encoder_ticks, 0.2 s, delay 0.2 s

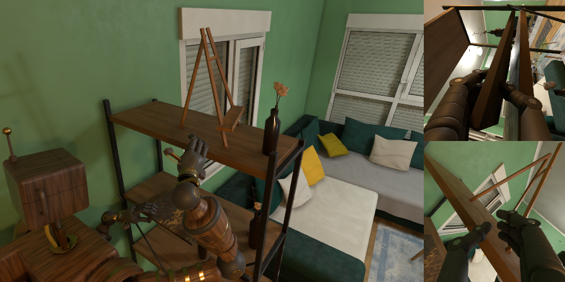R joints 87 36 122 67 -90 68, 441 -226 1811, 81 55 17, 25 -60 76, 8, tips 0 -14 145, 23 13 147, 0 12 146, -23 13 147. L joints -6 1 139 75 -56 -46, 466 51 1338, 56 -81 20, 11 -16 -98, 7, tips 0 14 144, 23 -11 146, 0 -10 146, -23 -10 146. Torso joints 932. Camera -151 -726 2211, 73 52 -45, 59 -81 1
3038,2456,3441,2811,1028,2822,8,0,-14,145,23,13,147,0,12,146,-23,13,147,1977,2059,3627,2896,1408,1524,7,0,14,144,23,-11,146,0,-10,146,-23,-10,146,932

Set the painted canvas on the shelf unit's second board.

3031,2463,3447,2823,1036,2826,9,0,-14,145,23,13,147,0,13,147,-23,13,146,1973,2073,3630,2838,1361,1560,0,0,-9,134,23,8,136,0,7,137,-23,6,138,932
